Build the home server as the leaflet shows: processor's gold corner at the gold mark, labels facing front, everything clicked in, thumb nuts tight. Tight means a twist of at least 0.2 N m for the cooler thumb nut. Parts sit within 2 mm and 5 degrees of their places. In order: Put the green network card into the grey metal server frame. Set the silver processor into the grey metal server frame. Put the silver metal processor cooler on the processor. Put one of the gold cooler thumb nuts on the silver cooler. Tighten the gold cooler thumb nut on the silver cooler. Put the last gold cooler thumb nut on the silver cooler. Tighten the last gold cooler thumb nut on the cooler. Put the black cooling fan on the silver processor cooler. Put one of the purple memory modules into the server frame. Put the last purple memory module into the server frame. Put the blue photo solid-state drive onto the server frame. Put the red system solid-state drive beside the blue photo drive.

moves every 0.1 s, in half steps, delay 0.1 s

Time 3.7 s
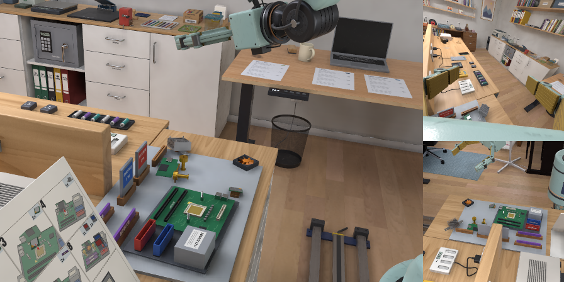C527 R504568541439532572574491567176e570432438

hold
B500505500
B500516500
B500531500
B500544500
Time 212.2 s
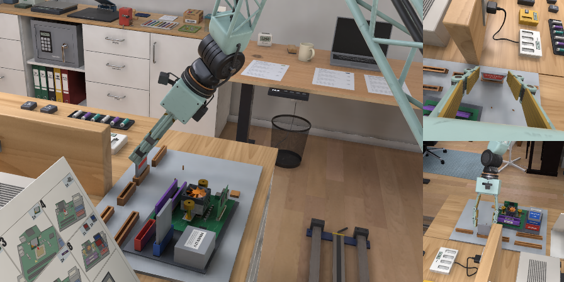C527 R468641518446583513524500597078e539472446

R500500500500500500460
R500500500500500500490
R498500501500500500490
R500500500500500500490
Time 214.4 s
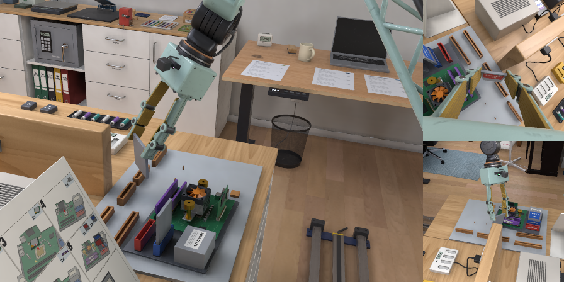C527 R470625495456589485437482575069e540462437

R504498452508436493500
R504498452507438491500
R502498451506438492500
R503498453506438492500
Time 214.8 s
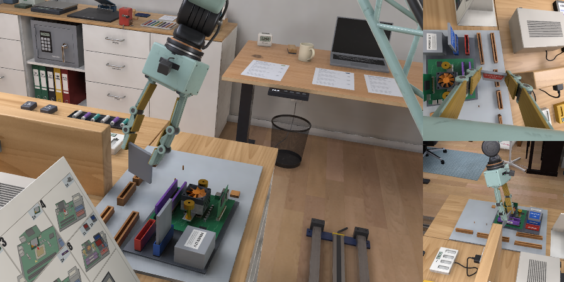C527 R472625485470592474410481539069e534462434

R504498452503438490500
R503498453502440489500
R503500454500440489500
R504500456500440489500
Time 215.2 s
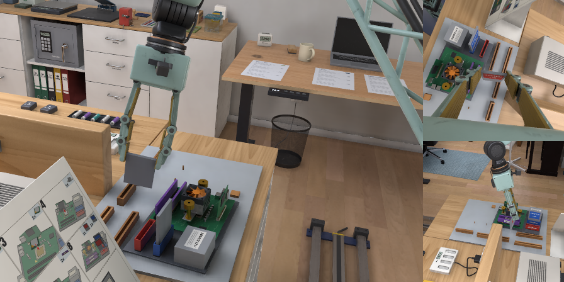C527 R473624476488594468401486496069e527462430

R504502456498442488500
R504500456498442488500
R503502459497444486500
R503500459497444484500
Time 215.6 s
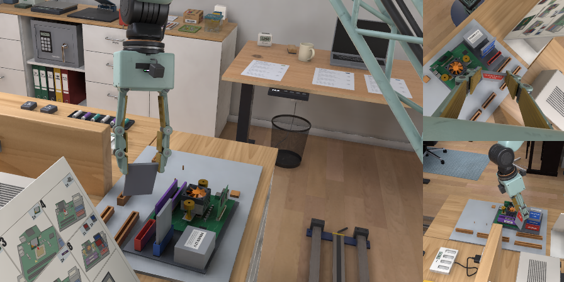C527 R474624467509594467410493456069e517464426

R503500459495444485500
R503500459494444483500
R503500459494446483500
R501500461492448482500
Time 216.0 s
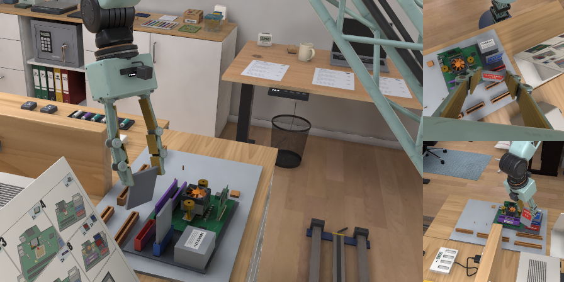C527 R475624459531591472434499425069e506466419

R502502463492450482500
R503504465491450480500
R504510469491454480500
R501524478494470487500
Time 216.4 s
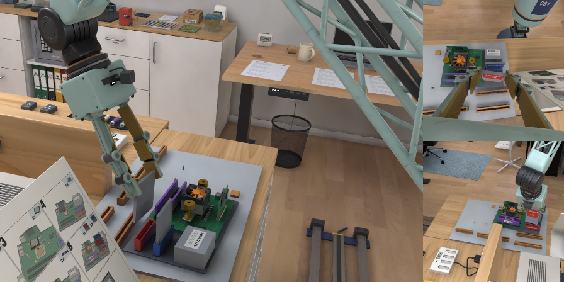C527 R475624452550584481464500407069e495470412

R500538487
R501530496
hold
hold
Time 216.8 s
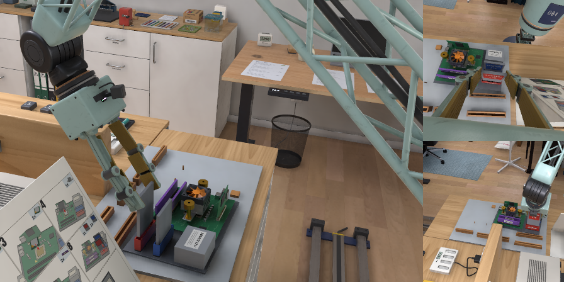C527 R475630450554582482469499405069e491474413

R499502498
R499506498
R499510498499500498500
R500512500
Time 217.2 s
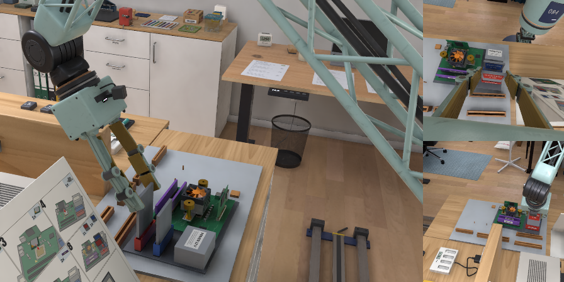C527 R475631450553583482469499405069e491474413

R500518500
R500524500
R500528500
R500526500
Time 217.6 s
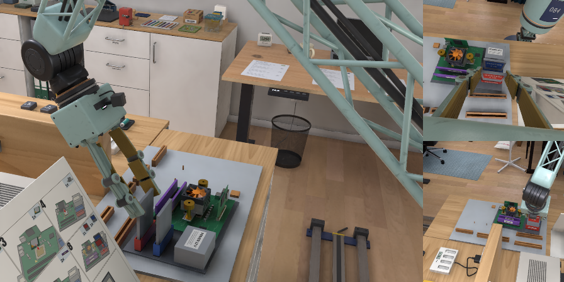C527 R475636450554582482469500405069e489477414

R502520499
R502516499
R501516497
R502520499
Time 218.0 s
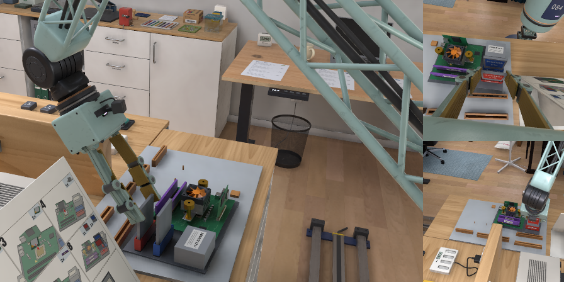C527 R476638450554582482469500405069e488479415

R502522499
hold
hold
R503518497
R503516497
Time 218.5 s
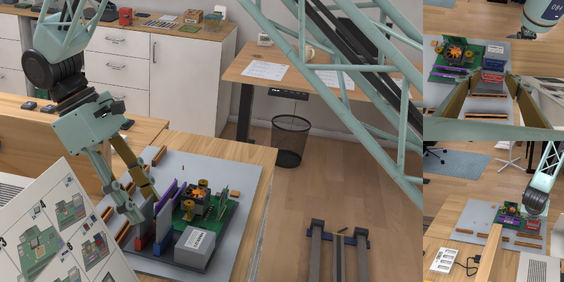C527 R475638450554582482469500405069e488480415

R501506497
R500498500
R500496500
hold
hold
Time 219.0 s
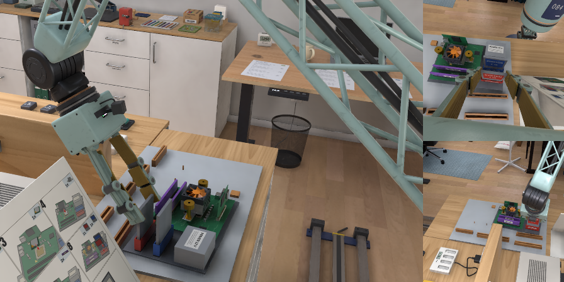C527 R476638450554583482469500405069e488479415

R497496499500500500512
hold
hold
hold
R500500500
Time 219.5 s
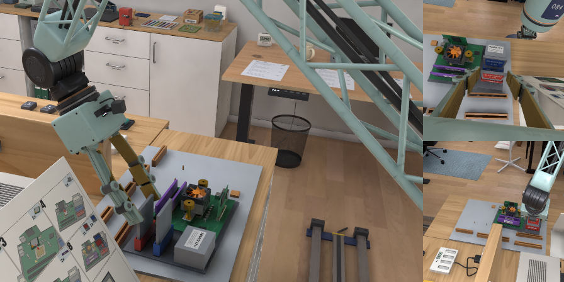C527 R475638450554583482469500405081e488478415

hold
hold
hold
R494478502
R489456506
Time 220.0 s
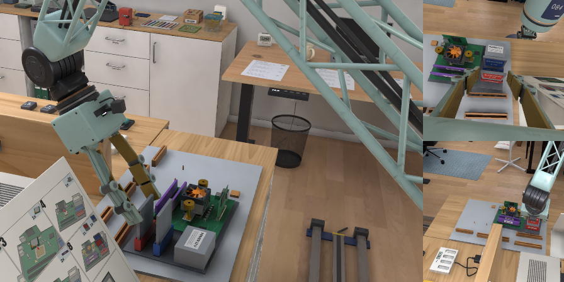C527 R475636450554582482469500405081e489478414

R489442512
R496442518500500500540
R504436530500500500540
R510430541499500498540
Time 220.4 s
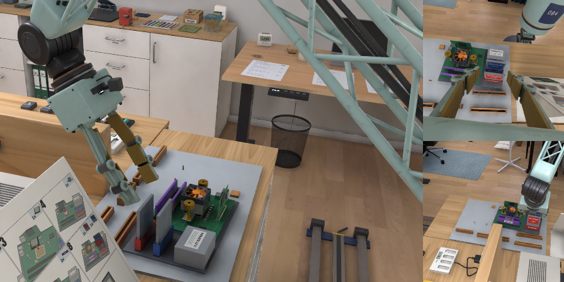C527 R474624454553583483469500405091e493472412

R511426549499500498539
R513432549
R509454531
R504484511
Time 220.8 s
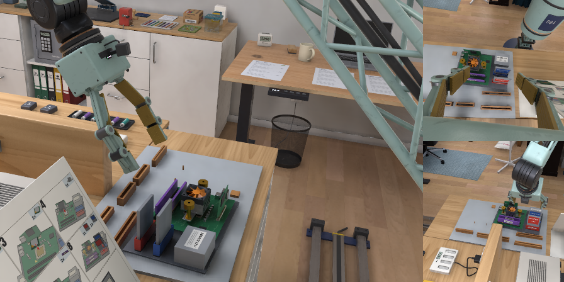C527 R476610463552583482469499405130e499467413

hold
hold
hold
hold
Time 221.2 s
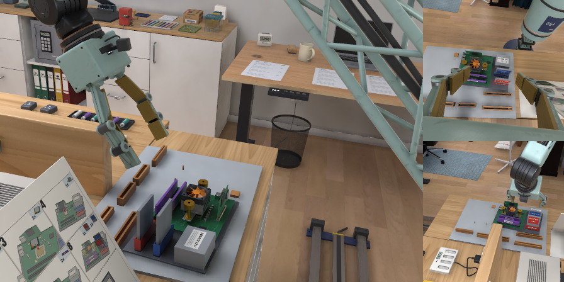C527 R476610463554583482469500405130e498468414

hold
hold
hold
hold
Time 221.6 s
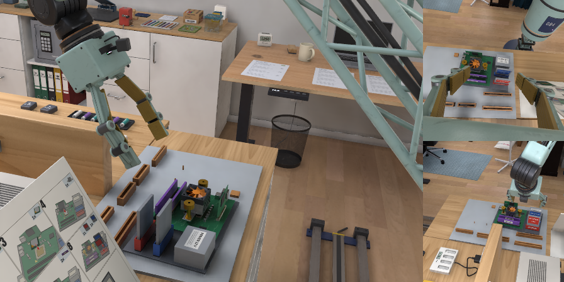C527 R476610463554582482469500405130e498468414

hold
hold
hold
hold
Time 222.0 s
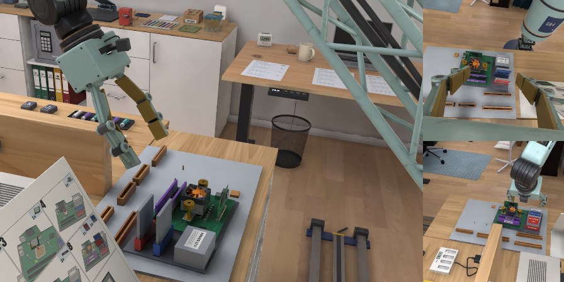C527 R476610463554582482469500405130e498468414

done
